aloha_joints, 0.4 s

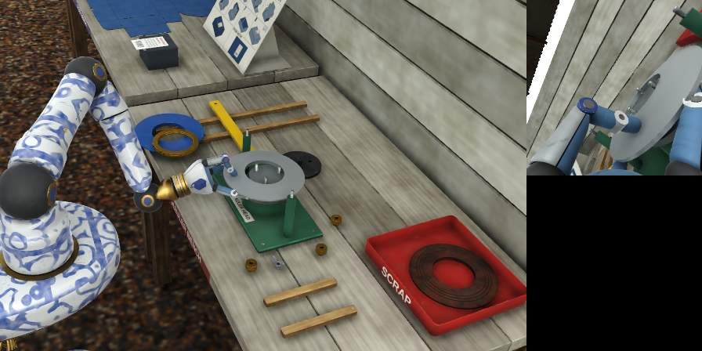R joints -62 71 -32 125 -121 89 27, 567 114 153, 94 -13 32, 31 -4 -95, 121, tips 0 25 107, 67 59 142, -69 59 142. Torso joints 496. Base. Camera 81 -1032 1063, 34 72 -61, 92 -39 6
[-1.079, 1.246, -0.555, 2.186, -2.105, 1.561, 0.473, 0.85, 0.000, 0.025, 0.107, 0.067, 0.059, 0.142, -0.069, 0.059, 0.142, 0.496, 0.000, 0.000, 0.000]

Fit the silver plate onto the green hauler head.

[-1.058, 1.288, -0.543, 2.140, -2.103, 1.554, 0.468, 0.71, 0.000, 0.032, 0.087, 0.064, 0.037, 0.149, -0.066, 0.038, 0.149, 0.496, 0.000, 0.000, 0.000]
